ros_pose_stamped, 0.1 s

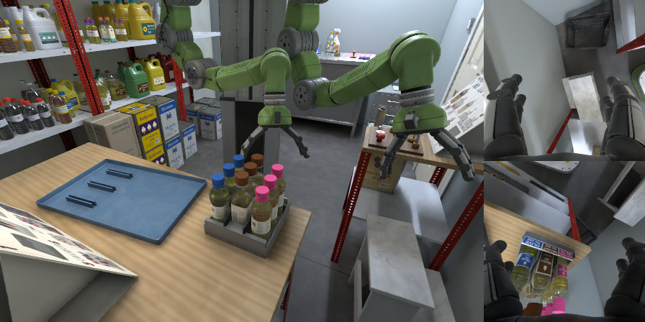R 322 147 114, 27 7 -96, -27 96 0, 126, tips 19 -91 135, 18 91 136, -18 91 136, -18 -91 135. L 421 485 172, 33 27 -91, -45 -80 -40, 126, tips 18 74 147, 18 -74 147, -18 -74 147, -18 74 147. Base. Camera 942 193 472, -83 -19 -52, -22 98 -1
right_pose: {position: {x: 0.3220, y: 0.1472, z: 0.1136}, orientation: {x: -0.135, y: 0.981, z: 0.017, w: 0.140}}
right_gripper: {position: 0.1261}
right_thumb: {thumb_x: 0.0187, thumb_y: -0.0914, thumb_z: 0.1353}
right_index: {index_x: 0.0184, index_y: 0.0910, index_z: 0.1355}
right_middle: {middle_x: -0.0184, middle_y: 0.0914, middle_z: 0.1357}
right_ring: {ring_x: -0.0184, ring_y: -0.0911, ring_z: 0.1354}
left_pose: {position: {x: 0.4215, y: 0.4849, z: 0.1722}, orientation: {x: -0.940, y: 0.262, z: -0.124, w: 0.177}}
left_gripper: {position: 0.1261}
left_thumb: {thumb_x: 0.0184, thumb_y: 0.0740, thumb_z: 0.1466}
left_index: {index_x: 0.0184, index_y: -0.0741, index_z: 0.1465}
left_middle: {middle_x: -0.0184, middle_y: -0.0741, middle_z: 0.1465}
left_ring: {ring_x: -0.0184, ring_y: 0.0741, ring_z: 0.1465}
base: {forward: 0.0000, left: 0.0000, turn_left: 0.000}

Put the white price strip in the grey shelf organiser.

right_pose: {position: {x: 0.3178, y: 0.1481, z: 0.1270}, orientation: {x: -0.170, y: 0.976, z: 0.020, w: 0.131}}
right_thumb: {thumb_x: 0.0187, thumb_y: -0.0913, thumb_z: 0.1353}
right_index: {index_x: 0.0184, index_y: 0.0913, index_z: 0.1360}
right_middle: {middle_x: -0.0184, middle_y: 0.0914, middle_z: 0.1354}
right_ring: {ring_x: -0.0184, ring_y: -0.0911, ring_z: 0.1353}
left_pose: {position: {x: 0.4213, y: 0.4846, z: 0.1724}, orientation: {x: -0.940, y: 0.262, z: -0.124, w: 0.178}}
base: {forward: 0.0001, left: 0.0000, turn_left: 0.000}
